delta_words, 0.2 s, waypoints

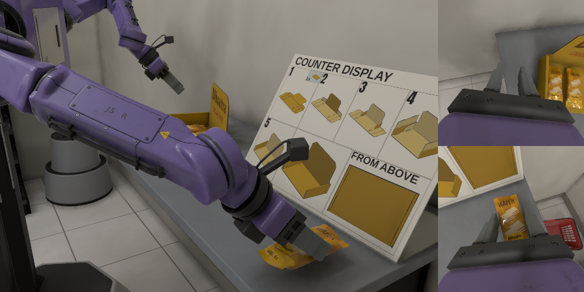R 130 330 492, 68 68 28, 39 0 -92, 55. L -135 277 1282, 65 75 13, 19 0 -98, 34. Base. Camera 386, 0 35 94, 100 0 0

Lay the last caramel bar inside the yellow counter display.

R left 19 up 36 away 44 cw 1 close 6 L left 1 tipaway 0 B500500500
